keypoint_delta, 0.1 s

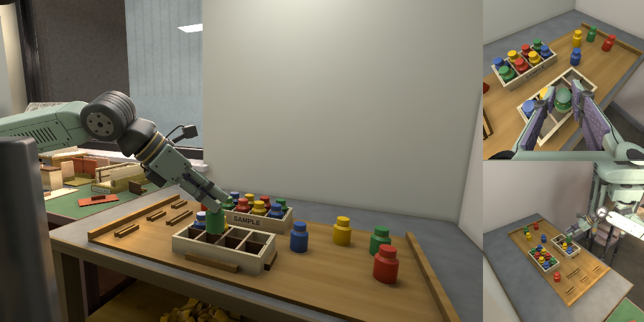R -57 166 509, 68 67 30, 41 -1 -91, 27. Base. Camera 310, 0 17 99, 100 -2 0

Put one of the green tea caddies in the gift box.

R461502517511502474489502523 B500500500
